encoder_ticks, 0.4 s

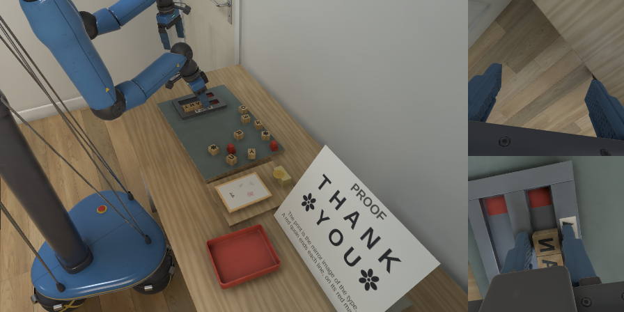R joints -12 5 94 -8 -84 29, 525 -150 46, 29 -8 -95, -29 -96 0, 37. L joints -7 29 82 2 -106 118, 612 143 159, 9 -4 -100, -93 -35 -7, 94. Torso joints 740. Camera -132 -1029 817, 49 52 -70, 73 -68 0
1906,2108,3114,1952,1096,2378,37,1967,2374,2984,2068,848,3394,94,740

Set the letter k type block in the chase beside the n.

1907,2111,3146,1954,1063,2372,37,1967,2373,2985,2068,847,3394,94,740
